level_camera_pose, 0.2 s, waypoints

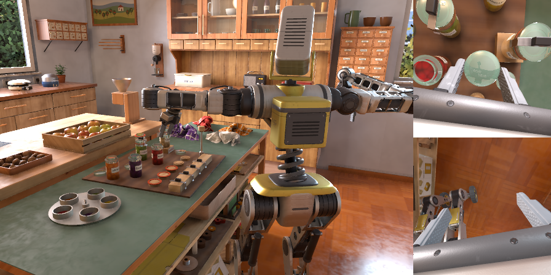R 639 327 1465, 0 100 0, 99 0 11, 110. L -204 421 1529, -33 93 19, 50 0 87, 57. Base. Camera 555, 0 28 96, 100 -1 0
R660582616500600500599500511110 L449605632467593519550500587057 B500500500

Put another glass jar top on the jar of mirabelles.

L444596636468593519552500585052
